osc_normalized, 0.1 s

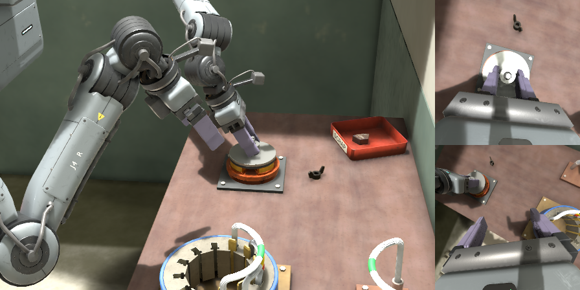R 395 38 247, 39 31 -87, 61 -79 -1, 94. L 461 277 79, 47 4 -88, 8 -100 0, 36. Base. Camera 579 -861 740, -15 85 -50, 99 15 -3

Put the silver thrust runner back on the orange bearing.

[0.000, 0.000, 0.000, 0.000, 0.000, 0.000, -1.00, 0.000, 0.000, 0.000, 0.000, 0.000, 0.000, -0.18, 0.000, 0.000, 0.000]
